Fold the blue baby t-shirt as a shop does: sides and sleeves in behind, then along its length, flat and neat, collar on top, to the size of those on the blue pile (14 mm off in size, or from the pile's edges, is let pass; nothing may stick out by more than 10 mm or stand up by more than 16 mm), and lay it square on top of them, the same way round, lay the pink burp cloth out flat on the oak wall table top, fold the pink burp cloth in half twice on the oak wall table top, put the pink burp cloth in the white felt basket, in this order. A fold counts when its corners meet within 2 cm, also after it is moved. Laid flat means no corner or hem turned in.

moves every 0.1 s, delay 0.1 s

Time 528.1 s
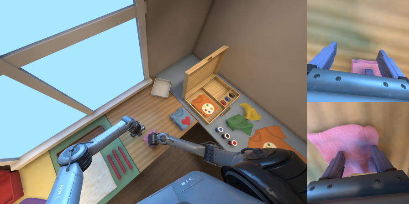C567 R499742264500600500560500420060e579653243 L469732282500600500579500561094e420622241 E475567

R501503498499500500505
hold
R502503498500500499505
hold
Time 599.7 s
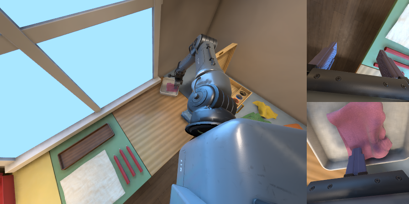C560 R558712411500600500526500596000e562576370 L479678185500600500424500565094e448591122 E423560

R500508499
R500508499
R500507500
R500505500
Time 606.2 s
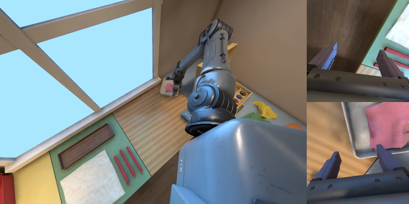C560 R550700391500600500525500597092e570561368 L479678185500600500424500565094e448591122 E423560

R491500474
R491500474
R492501474
R492502475
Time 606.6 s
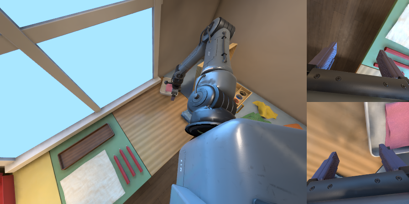C560 R547700381500600500525500597094e570560368 L479678185500600500424500565094e448591122 E423560

R492503475
R493503477
R493504479
R494504481
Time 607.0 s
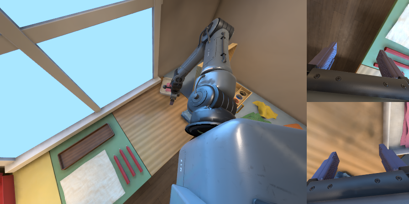C560 R543702369500600500526500597094e569561368 L479678185500600500424500565094e448591122 E423560

R495503484
R497502488
R498502493
hold
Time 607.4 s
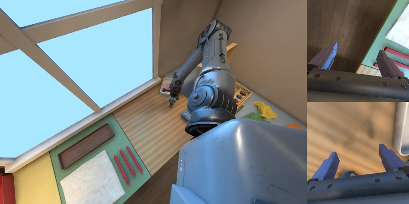C560 R542703364500600500526500597094e568562368 L479678185500600500424500565094e448591122 E423560

hold
hold
R502499505500500500493
R503499510500500500482e504498499
R504499513e504499499
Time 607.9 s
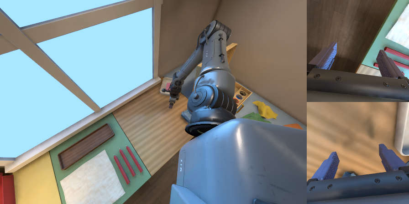C560 R542703364500600500526500597094e568562368 L479678185500600500424500565094e448591122 E423560

R505499515500500500468e503498499
R506499517
R507499518500500500473
R507499519
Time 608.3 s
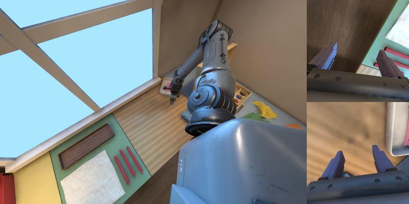C560 R544703371500600500526500597061e570562368 L479678185500600500424500565094e448591121 E423560

R507499520500500500481
R507499520
R508500521500501500484
R509501521
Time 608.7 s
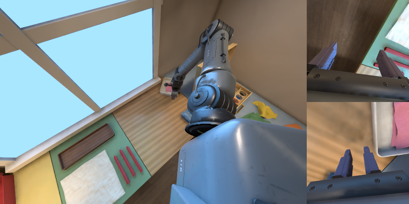C560 R547702379500600500525500597029e570561368 L479678185500600500424500565094e448591121 E423560

R509501522500500500494
R509502523
R509503523500500500496
R509505520
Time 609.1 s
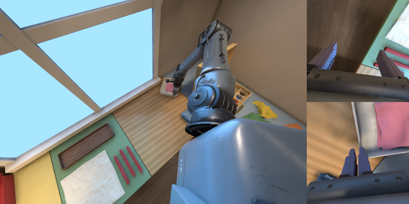C560 R552703391500600500526500597003e568563368 L479678185500600500424500565094e448591121 E423560

R508506518501500500495
R506508514
R503510510500500500500
R502512507
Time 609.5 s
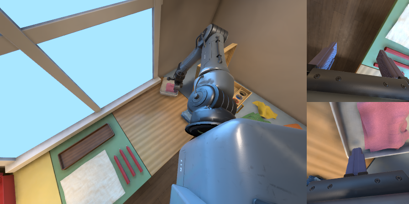C560 R555706397500600500526500597000e567566369 L479678185500600500424500565094e448591121 E423560

R502514505
R502514503
R500512502
R500510501
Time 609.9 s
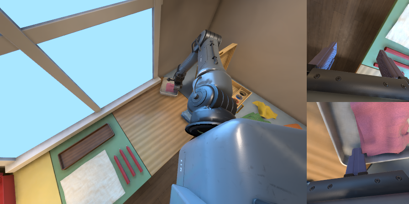C560 R556712400500600500526500596000e563573370 L479678185500600500424500565094e448591121 E423560

R501508500
R501507500
R500506500
R500505500
